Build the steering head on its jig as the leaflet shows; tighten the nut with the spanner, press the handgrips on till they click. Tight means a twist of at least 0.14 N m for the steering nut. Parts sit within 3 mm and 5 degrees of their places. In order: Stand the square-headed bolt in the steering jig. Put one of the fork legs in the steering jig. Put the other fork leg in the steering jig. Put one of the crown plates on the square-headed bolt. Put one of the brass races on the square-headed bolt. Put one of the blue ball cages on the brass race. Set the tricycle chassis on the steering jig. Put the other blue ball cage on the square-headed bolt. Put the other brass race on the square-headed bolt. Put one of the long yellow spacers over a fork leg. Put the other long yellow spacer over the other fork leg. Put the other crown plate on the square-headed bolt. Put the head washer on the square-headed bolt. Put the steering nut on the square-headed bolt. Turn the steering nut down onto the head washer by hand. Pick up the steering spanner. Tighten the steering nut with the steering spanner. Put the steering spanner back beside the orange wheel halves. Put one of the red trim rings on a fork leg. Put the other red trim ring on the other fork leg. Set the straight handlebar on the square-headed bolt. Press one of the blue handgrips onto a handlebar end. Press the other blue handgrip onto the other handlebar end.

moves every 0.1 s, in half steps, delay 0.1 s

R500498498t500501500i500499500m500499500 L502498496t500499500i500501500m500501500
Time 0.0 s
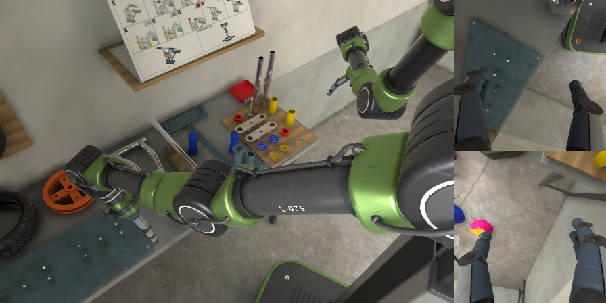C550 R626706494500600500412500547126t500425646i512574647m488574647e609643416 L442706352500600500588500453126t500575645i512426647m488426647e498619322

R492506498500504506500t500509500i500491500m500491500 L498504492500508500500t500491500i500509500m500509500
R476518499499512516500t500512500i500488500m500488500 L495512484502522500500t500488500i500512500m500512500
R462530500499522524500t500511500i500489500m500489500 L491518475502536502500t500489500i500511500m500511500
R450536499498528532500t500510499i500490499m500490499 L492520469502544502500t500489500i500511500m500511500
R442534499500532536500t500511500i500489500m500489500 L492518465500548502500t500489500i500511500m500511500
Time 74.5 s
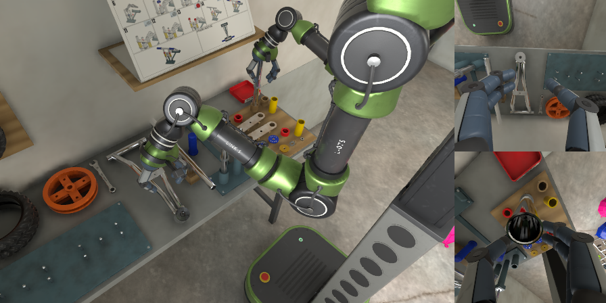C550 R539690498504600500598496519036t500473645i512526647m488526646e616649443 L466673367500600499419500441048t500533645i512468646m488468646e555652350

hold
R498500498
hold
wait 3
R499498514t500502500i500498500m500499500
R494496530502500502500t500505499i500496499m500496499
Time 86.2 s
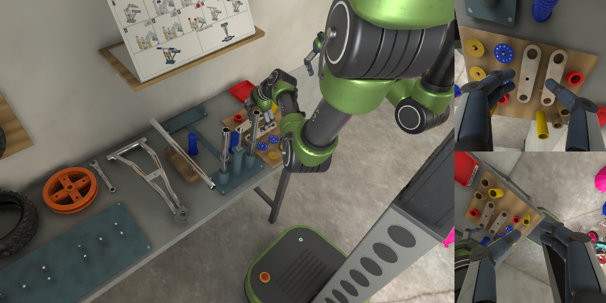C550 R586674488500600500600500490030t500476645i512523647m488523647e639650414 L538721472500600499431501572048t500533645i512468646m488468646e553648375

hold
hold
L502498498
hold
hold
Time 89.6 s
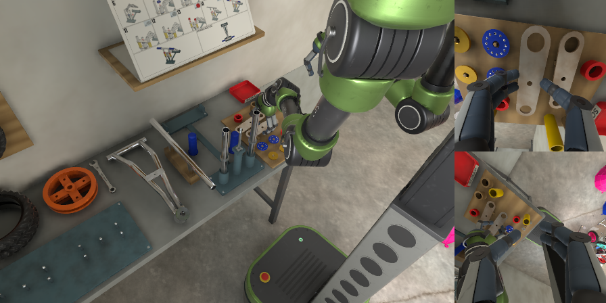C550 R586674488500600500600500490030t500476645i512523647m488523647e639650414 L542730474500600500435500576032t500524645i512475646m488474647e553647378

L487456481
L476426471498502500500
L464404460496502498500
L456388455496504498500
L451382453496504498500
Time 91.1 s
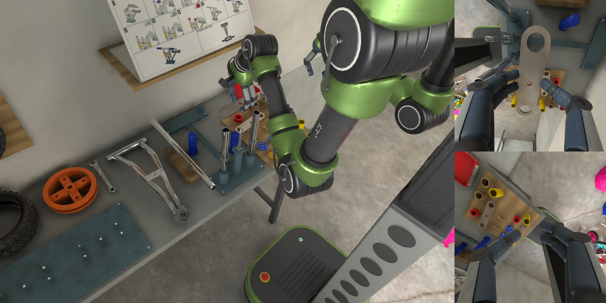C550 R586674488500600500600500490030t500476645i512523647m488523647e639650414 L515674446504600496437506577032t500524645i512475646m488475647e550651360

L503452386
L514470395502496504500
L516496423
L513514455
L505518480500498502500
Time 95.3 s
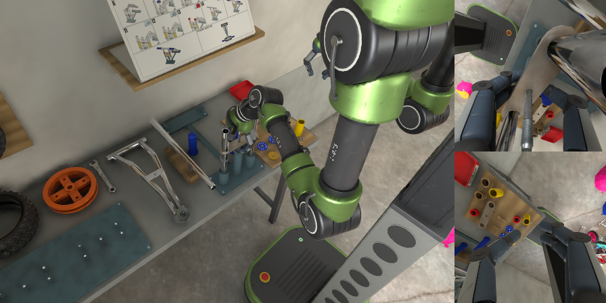C550 R586674488500600500600500490030t500476645i512523647m488523647e639650414 L516702424503600500411503545015t500516642i512483644m488484644e558650335

Lt500509502i500494501m500494501
Lt500510501i500494500m500494500
Lt500517502i500489501m500488501
Lt500519502i500490501m500487501
Lt500515501i500492501m500488501
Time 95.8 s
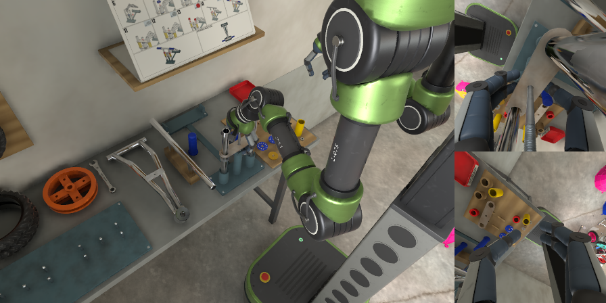C550 R586674487500600500600500490030t500476645i512523647m488523647e639650414 L516703424503600500411502545037t500527644i512474645m488473645e558650335

Lt500505501m500492501
Lt500498501i500498501m500500501
Lm500503500
Lt500497500m500504500
hold
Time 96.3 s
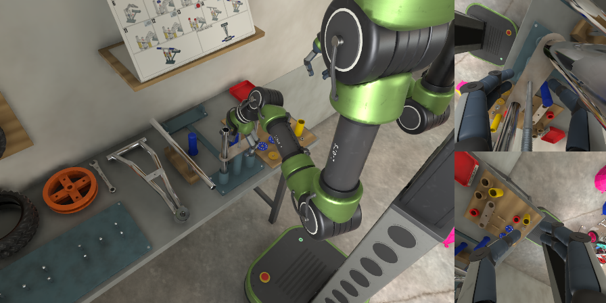C550 R586674487500600500600500490030t500476645i512523647m488523647e639650414 L516703424503600500411503545056t500537646i512466647m488463647e558650335

hold
R491512485500490500500t500495500i500504500m500504500 L500478498
R482526473500476500500t500492500i500507500m500507500 L502454498
R472542458500464500500m500507500 L502422498
R465550452500456500500 L502398498
R461556448500452500500 L500384498
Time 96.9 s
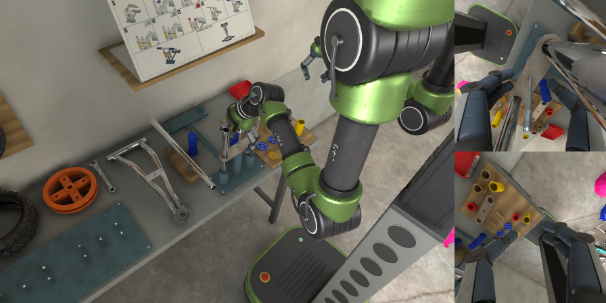C550 R584677484500600500600500500041t500470645i512528647m488528647e640650413 L516697424503600500411503545053t500536645i512466647m488465647e558650335

R461558446500450500500 L494382492500498500500t500504500i500495500m500496500
R461558444498448500500 L472408468500490500500t500512500i500487500m500488500
R461556444498448502500 L447440439498482500500t500515500i500484500m500485500
R459556444500450502500 L427470416498474500500
R459556444500450502500 L417486403498470502500
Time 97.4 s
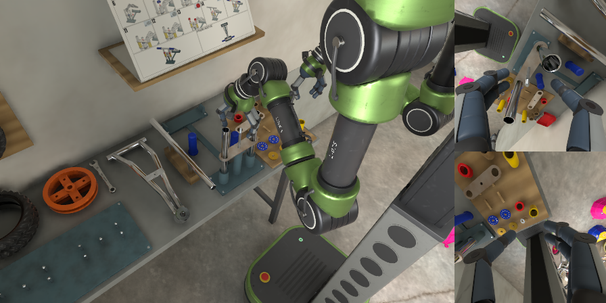C550 R575689474501600500594499535045t500468645i512530647m488531647e643650413 L512677420503600500409502541073t500546646i512456647m488456647e558651338

R459558444500450500500 L412492397500470502500
R461558446500450500500 L412494397500470504500
R461558446498450500500 L412496397500468504500
R461556446498448502500 L412496399498468504500
R459556446498448502500 L410496399498468504500
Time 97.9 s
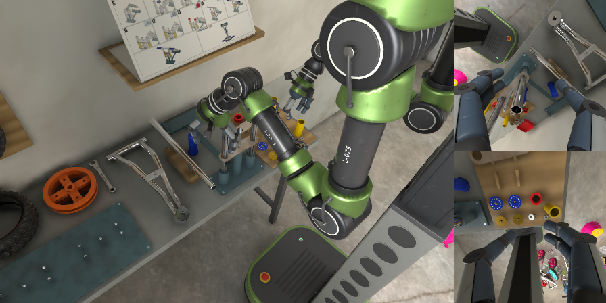C550 R567701463501600501576499565045t500468645i512530647m488531647e644650417 L495674400502600501402502522084t500551645i512450647m488450647e565650337

R461556446500448502500 L410496399498470502500
R459558446500450502500 L416498401498470502500
R461558446500450500500 L421498409498472502500
R461558446498450500500 L436496426498478504500
R461554448498450500500 L453498445498484504500
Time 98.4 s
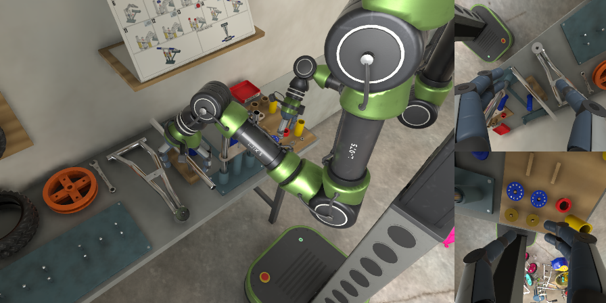C550 R558713452500600501548499588045t500468645i512530647m488531647e640651422 L477674381502600501400502500084t500551645i512450647m488450647e565651344

R467548454498456502500 L474498468
R474538462500464502500 L489498483
R483524475500478502500 L498498494500498500500
R493512486
hold
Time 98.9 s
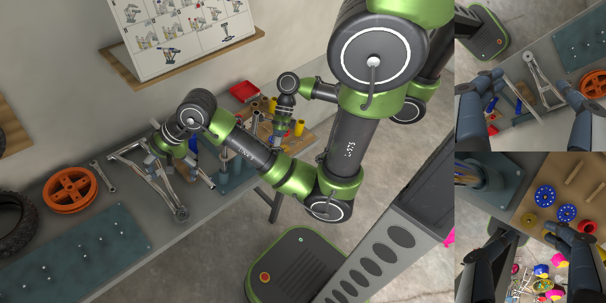C550 R552722443500600500521500598045t500468645i512530647m488531647e633652427 L470674374500600500400500493084t500551645i512450647m488450647e562651347

hold
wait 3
R502500500
R504500502 L504500500
hold
hold
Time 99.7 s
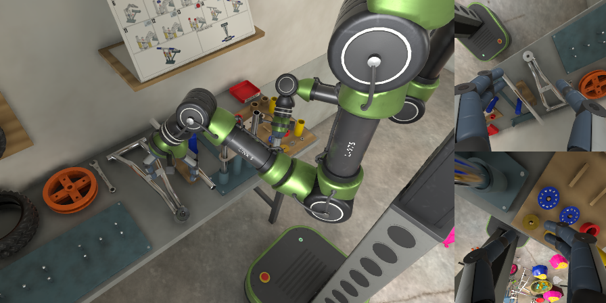C550 R551723443500600500519500598045t500468645i512530647m488531647e633652427 L471674374501600500400501493084t500551645i512450647m488450647e562651347

hold
hold
R502520498t500501500i500499500m500499500
R502540498500498498500
R502552498
R502552498t500504500i500495500m500496500
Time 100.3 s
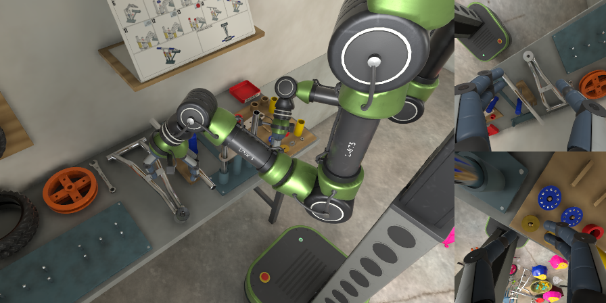C550 R551727443500600500519500598043t500469645i512529647m488530647e632652427 L471674374501600500400501493084t500551645i512450647m488450647e562651347

R502546498t500505500i500494500m500495500
R502538498i500494500m500495500
R502524498t500504500i500494500m500495500 L502498498
Rt500504500i500494500m500495500
Rt500499500i500499500m500495500
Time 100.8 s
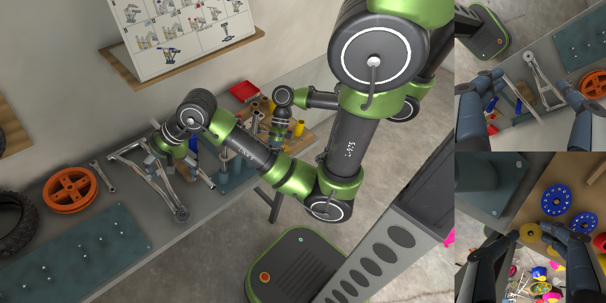C550 R551735443501600500518500598032t500474645i512523647m488524647e630652428 L471674374501600500400501493084t500551645i512450647m488450647e562651347

R502502500t500501500i500498499m500499500
Rt500504499i500495498m500497499
R502498500t500509498i500493498m500496498
R502486498m500495498
R502474498
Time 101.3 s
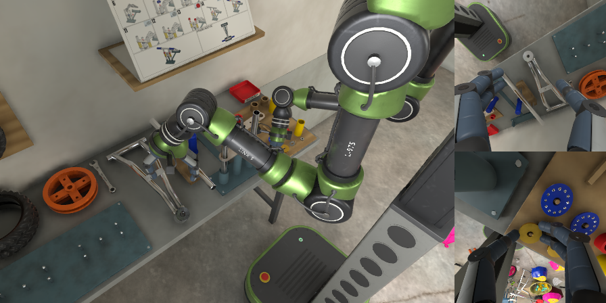C550 R551735443501600500518500598030t500475645i512522647m488522646e629652428 L471674374501600500400501493084t500551645i512450647m488450647e562651347

R502466498i500493498m500495499
R502466500
R502476500
hold
hold
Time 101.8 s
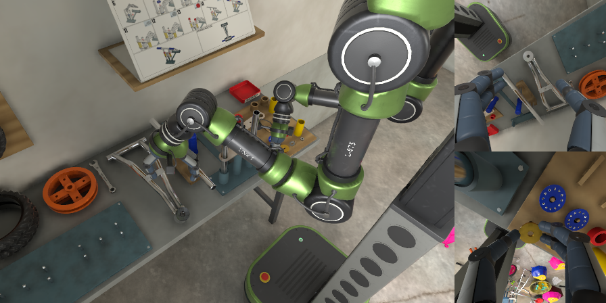C550 R551730443500600500518500598030t500475645i512522647m488522646e631652428 L471674374501600500400501493084t500551645i512450647m488450647e562651347

hold
hold
R510476495502500502500
R521452487502498504500
R530418474504496506500
R528394462504496506500
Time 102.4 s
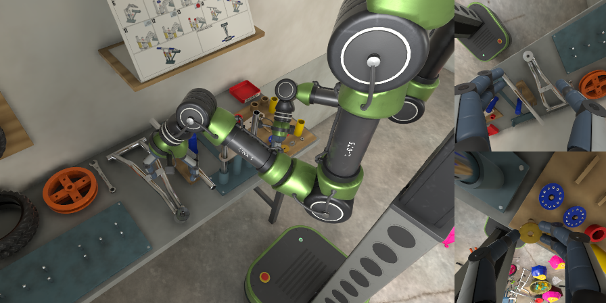C550 R553727442500600501518499598030t500475645i512522647m488522646e634652426 L470674374501600500400501493084t500551645i512450647m488450647e562651347

R515378449504496506500t500508497
R499374440502496504500t500509497m500494498
R478376433502496502500
R458382429502496502500t500508498i500492498
R440388428
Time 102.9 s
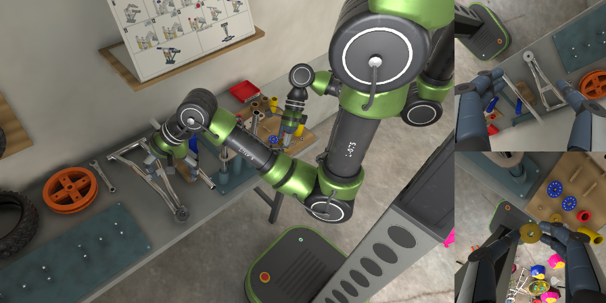C550 R554703432496600503515498599029t500476645i512522647m488522646e642651424 L471674374500600500400501493084t500551645i512450647m488450647e562651347

R428396430500496500500
R416404433500494500500
R405412440498492500500
R392422456498490498500
R383434477496486496500
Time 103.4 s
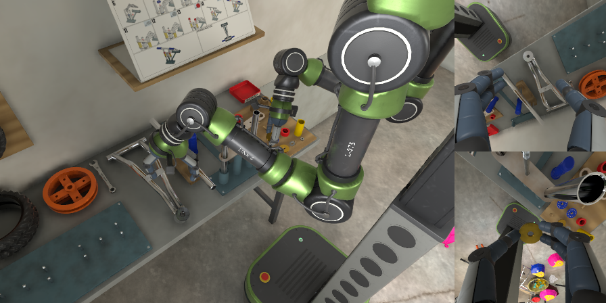C550 R539683419495600504512496599029t500476645i512522647m488522646e626651427 L471674374500600500400501493084t500551645i512450647m488450647e562651347

R389458514494478494500
R405482545494474494500
R437504552494478496500
R468518542496486498500
R489518523
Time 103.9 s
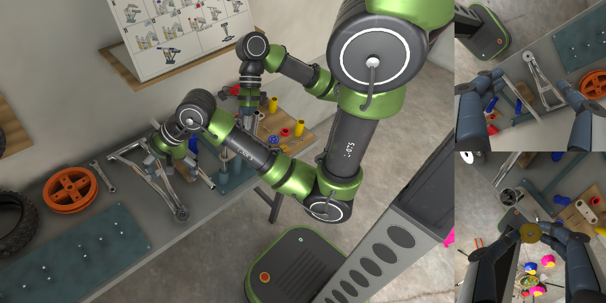C550 R518675421499600501498499600029t500476645i512522647m488522646e600646430 L470674374501600500400501493084t500551645i512450647m488450647e562651347

R499510510500496500500
hold
hold
hold
hold
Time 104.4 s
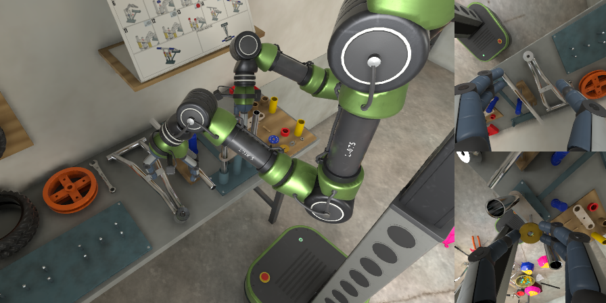C550 R516678424500600500495500600029t500476645i512522647m488522646e598645431 L471674374501600500400501493084t500551645i512450647m488450647e563651347

R504506502
R504512502
R506518500
R504522500
R502534500
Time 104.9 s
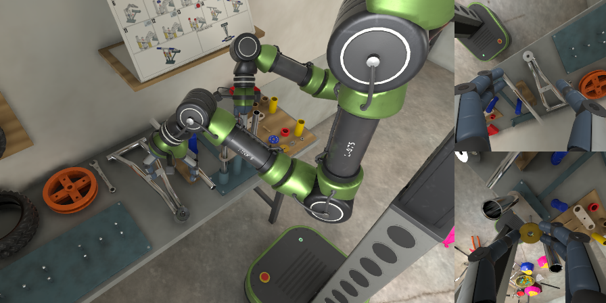C550 R516680425500600500495500600029t500476645i512522647m488522646e599645431 L470674374501600500400501493084t500551645i512450647m488450647e562651347

R502548500
R502562500
R504570500
R504570500
R504566500
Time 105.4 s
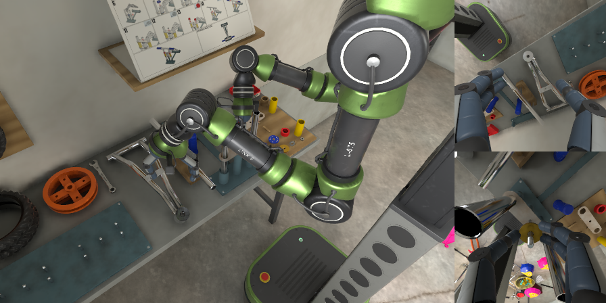C550 R516690425500600500495500600029t500476645i512522647m488522646e600646431 L470674374501600500400501493084t500551645i512450647m488450647e562651347

R504554500
R504540500t500506499i500494499m500495499
R502522500t500502500i500498500m500498500
R502510500t500499500i500501500m500501500
Rt500498500i500502500m500502500
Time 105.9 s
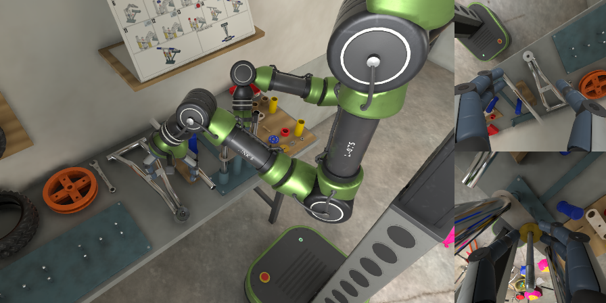C550 R516700425500600500495500600030t500475645i512522647m488523646e601646431 L470674374501600500400501493084t500551645i512450647m488450647e562651347

Rt500497500i500503500m500504500
Rt500496500i500504500m500505500
Rt500495500i500506499m500507500
Rt500498500m500508501
Rt500499500m500508501
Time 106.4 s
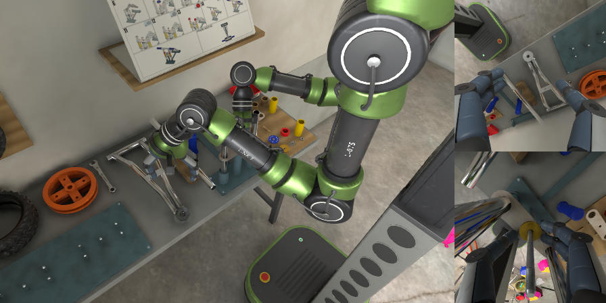C550 R516701425500600500495500600038t500470645i512527647m488525645e601646431 L471674374501600500400501493084t500551645i512450647m488450647e562651347

Ri500501500m500507502
Rm500507502
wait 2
R502478500
R504452500500502500500
R502416500500504500500m500501500
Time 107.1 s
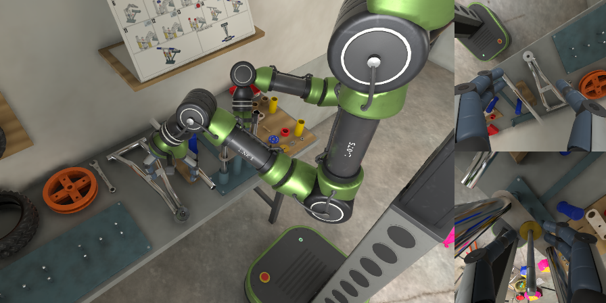C550 R516700424500600500495500600044t500469645i512530646m488532647e601646431 L471674374501600500400501493084t500551645i512450647m488450647e562651347

R502392498500506500500t500497500i500503500m500500499
R503382486500506502500m500499499
R508388470500504506500
R527418441499504512500
R551456423499506518500
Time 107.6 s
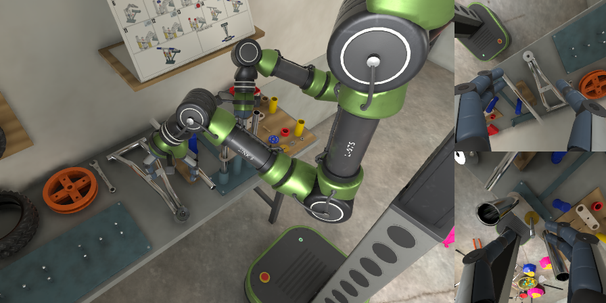C550 R516680423498600500498500600048t500467645i512532646m488533646e600646431 L471674374501600500400501493084t500551645i512450647m488450647e562651347

R580502436497508518500
R602536470495510518500
R612560510495510512500
R610572540496510508500
R599578558496508504500
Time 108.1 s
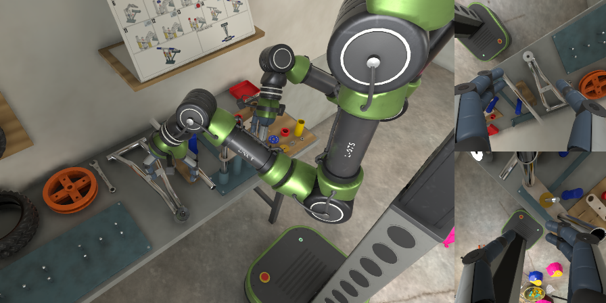C550 R531680413487599499503501600048t500467645i512532646m488533646e621651428 L471674374501600500400501493084t500551645i512450647m488450647e562651347

R590584569496508502500
R580586577498508498500
R569588582498508496500
R555590587500506494500
R541592592500504492500
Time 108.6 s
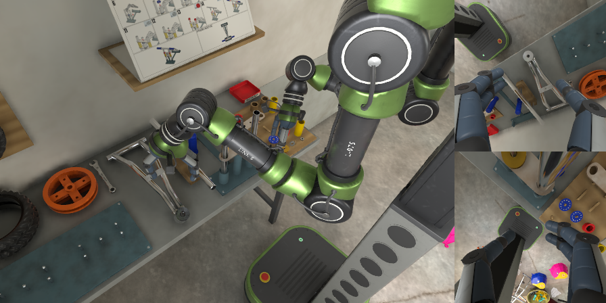C550 R548697428486599497509504599048t500467645i512532646m488533646e641651425 L471674374501600500400501493084t500551645i512450647m488450647e562651347

R518594597503504490500
R496592596503502486500
R467582588505500484500
R444568575507498484500
R439550555507498488500
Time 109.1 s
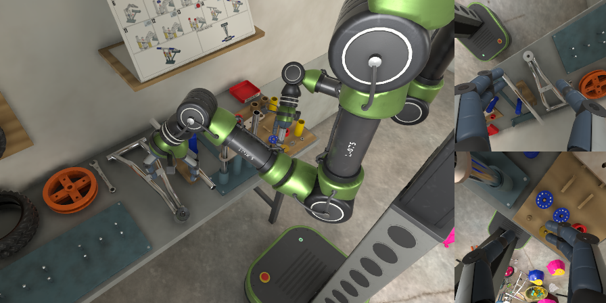C550 R551716447493600497512503599048t500467645i512532646m488533646e633652427 L471674374500600500400500493084t500551645i512450647m488450647e562651347

R448532535505498490500
R469516518
hold
hold
hold
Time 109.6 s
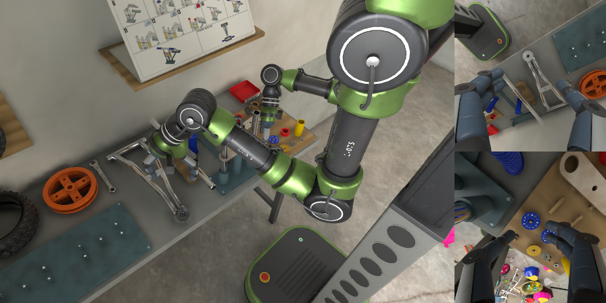C550 R542723454500600500510500599048t500467645i512532646m488533646e619650434 L470674374501600500400501493084t500551645i512450647m488450647e562651347

hold
hold
R500522500t500502500i500498500m500499500
R500542500t500505499i500496499m500496499
R502554498t500502500i500499500m500499500
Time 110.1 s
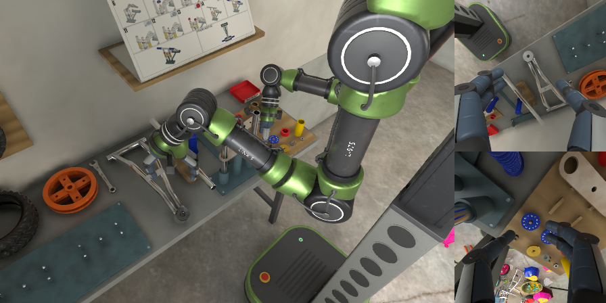C550 R542724455500600500510500599048t500467645i512532646m488532646e619650434 L471674374501600500400501493084t500551645i512450647m488450647e562651347

R502552498t500503500i500497500m500497500
R502546498t500504501i500496501m500496501
R502538500
R502524500t500504500i500496500m500496500
Rt500505500i500495500m500495500
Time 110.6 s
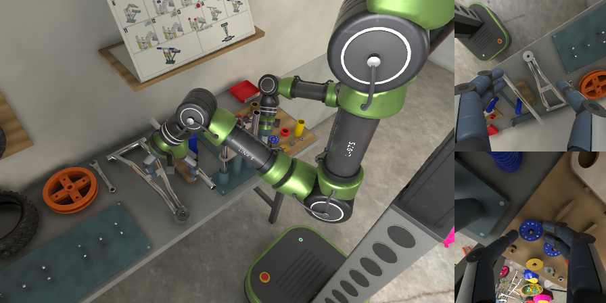C550 R542734454500600500510500599037t500473645i512527647m488528647e616650435 L471674374501600500400501493084t500551645i512450647m488450647e562651347

Rt500501500i500499500m500498500
Rt500503499i500498499m500498499
Rt500507498i500495499m500495499
R502500498500498500500t500509497i500493498m500494498
R502488500
R502476500m500493499
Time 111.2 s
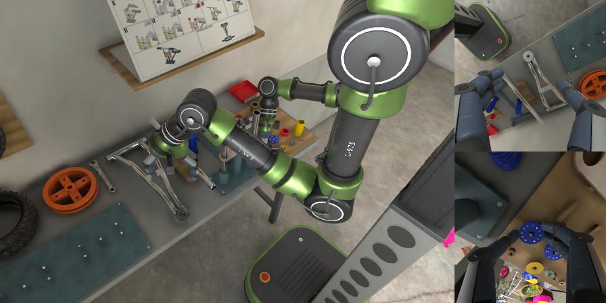C550 R542735454500600500510500599034t500475645i512525647m488526646e616650435 L471674374501600500400501493084t500551645i512450647m488450647e562651347

R502466500t500508498i500493498
R502466498
R502476498
hold
hold
